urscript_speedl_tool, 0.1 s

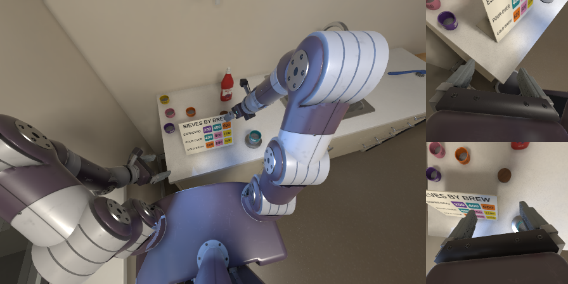R 107 539 459, -23 88 41, 87 0 49, 94. L -228 616 241, 44 74 51, 73 3 -68, 94. Camera 736, 0 86 50, 100 0 0

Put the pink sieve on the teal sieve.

speedl(in_tool([0.179, -0.147, 0.003, 0.13, 0.05, -0.23]), a=5) # right
rq_move(0) # right
speedl(in_tool([0.000, 0.000, 0.000, 0.00, 0.00, 0.00]), a=5) # left
rq_move(0) # left
